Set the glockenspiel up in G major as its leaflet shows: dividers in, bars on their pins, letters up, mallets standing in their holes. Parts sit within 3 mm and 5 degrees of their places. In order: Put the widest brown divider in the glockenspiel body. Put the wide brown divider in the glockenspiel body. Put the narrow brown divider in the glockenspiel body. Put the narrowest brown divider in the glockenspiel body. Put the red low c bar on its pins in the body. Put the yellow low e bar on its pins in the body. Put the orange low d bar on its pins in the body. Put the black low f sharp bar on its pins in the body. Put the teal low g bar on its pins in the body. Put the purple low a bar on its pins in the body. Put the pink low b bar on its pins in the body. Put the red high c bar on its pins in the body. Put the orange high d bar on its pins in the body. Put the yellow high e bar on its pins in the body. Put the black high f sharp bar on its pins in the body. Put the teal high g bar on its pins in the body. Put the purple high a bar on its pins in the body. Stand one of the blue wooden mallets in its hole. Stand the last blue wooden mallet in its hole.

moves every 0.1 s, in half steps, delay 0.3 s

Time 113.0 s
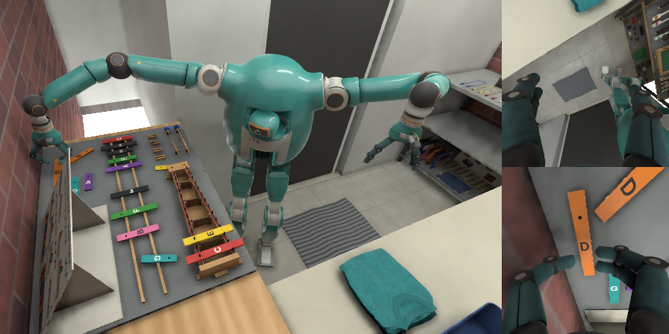C541 R328692465494600495594507534026t500478630i512521631m488521631e390612510 L622641431500600499400500510126t500575645i512426647m488426647e665601491

R500500500
R500504500
R500510500
R500520500
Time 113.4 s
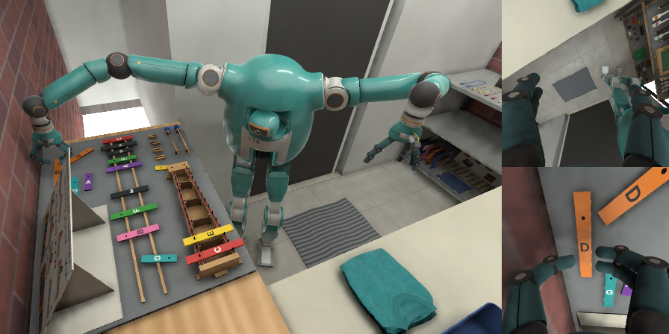C541 R328692465493600497591508541026t500478630i512521631m488521631e390612509 L622641431500600499400500510126t500575645i512426647m488426647e665601491

R500524500
R500520500
R500514500
hold
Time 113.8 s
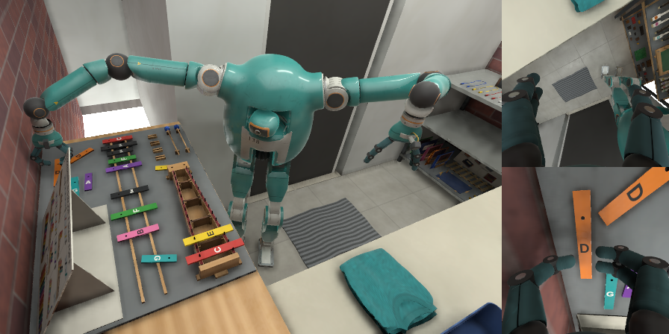C541 R328695465493600497591508541026t500478630i512521631m488521631e390613509 L622641431500600499400500510126t500575645i512426647m488426647e665601491

R500502500
hold
hold
hold
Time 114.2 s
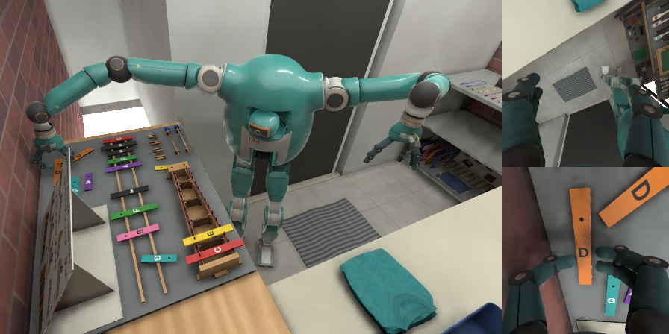C541 R328698465493600497591508541026t500478630i512521631m488521631e390615508 L622641431500600499400500510126t500575645i512426647m488426647e665601491

R498506501
R496514500
R496524500
R496528500498500501500
R496522500
R497512499
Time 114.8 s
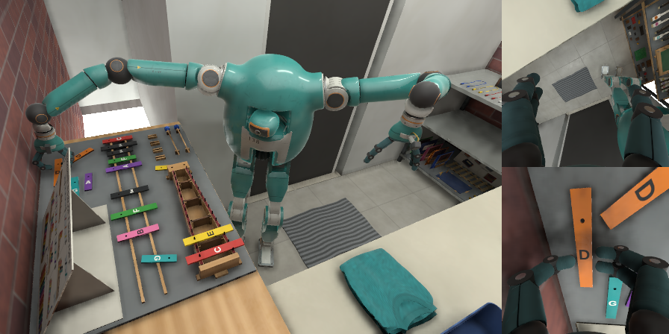C541 R328700465493600497591508541026t500478630i512521631m488521631e390616508 L622641431500600499400500510126t500575645i512426647m488426647e665601491

R500506500
R500502500
hold
Rt500504500i500495500m500495500
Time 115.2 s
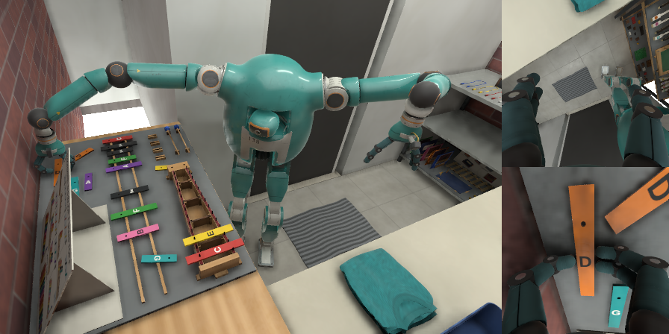C541 R327704465492600496591508541026t500478630i512521631m488521631e390619506 L622641431500600499400500510126t500575645i512426647m488426647e665601491

Rt500505500
Rt500505500i500495500m500495500
Rt500501500i500494500m500494500
Rt500500499i500498499m500498499
Rt500504496i500496497m500496497
